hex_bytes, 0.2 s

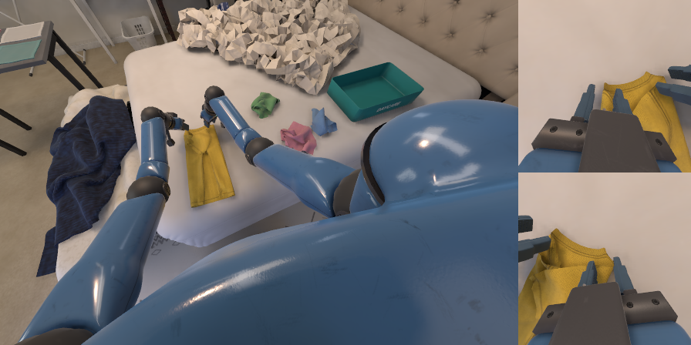R -252 655 646, -35 90 27, 60 0 80, 33. L -381 648 605, 4 83 56, 100 0 -8, 36. Base. Camera 691, 0 88 48, 100 0 0

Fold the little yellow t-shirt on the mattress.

7F580481F800800800A677E87FF8258008008009E2800800800
